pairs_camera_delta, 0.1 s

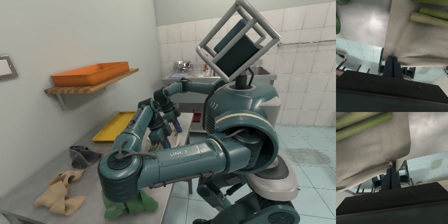R 60 94 831, 45 85 27, 28 -43 86, 2. L 6 163 656, 39 87 31, 27 -43 86, 2. Base. Camera 1330, -10 -90 -42

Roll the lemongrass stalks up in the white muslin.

R: position x=+10 y=+8 z=+1 rotation rx=-0.6 ry=+0.9 rz=-1.7 grip=+1 | L: position x=+17 y=+11 z=+1 rotation rx=-1.1 ry=+1.5 rz=-2.9 grip=+1 | base forward=+0 left=+0 turn_left=+0.0
